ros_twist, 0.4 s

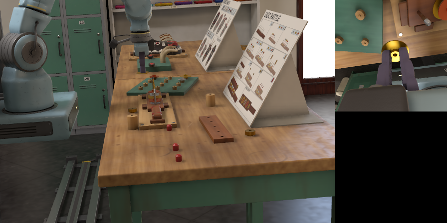R 412 140 97, 0 0 -100, 0 -100 0, 12. Base. Camera 392 -1677 405, 5 97 -25, 100 -7 -6

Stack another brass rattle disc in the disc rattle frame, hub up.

twist: {linear: {x: 0.036, y: -0.244, z: 0.032}, angular: {x: 0.00, y: 0.00, z: 0.00}}
gripper: {position: 0.000}
cmd_vel: {linear: {x: 0.000, y: 0.000}, angular: {z: 0.000}}
